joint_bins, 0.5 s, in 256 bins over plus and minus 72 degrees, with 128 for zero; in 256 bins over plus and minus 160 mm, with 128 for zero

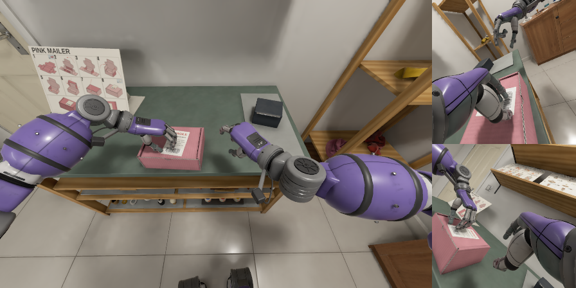R joints 63 64 -71 140 156 48 -98, 453 -88 913, 58 29 -77, 69 34 64, 32, tips 15 15 125, 15 79 125, 6 43 74, -10 40 66. L joints 76 42 -48 87 99 -70 -56, 513 116 845, -4 -19 -98, -12 98 -18, 26, tips 14 -26 124, 21 -66 125, 4 -66 125, -12 -67 122. Torso joints 394. Base. Head -9 52. Camera 172 -11 1267, 61 -9 -78, -15 -99 0

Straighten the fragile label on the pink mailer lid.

128 128 128 128 128 128 128 84 128 128 128 128 128 128 128 128 128 128 128 128 128 127 128 129 127 129 130 56 128 127 128 128 128 128 128 128 128 128 128 128 128 128 128 128 128 128
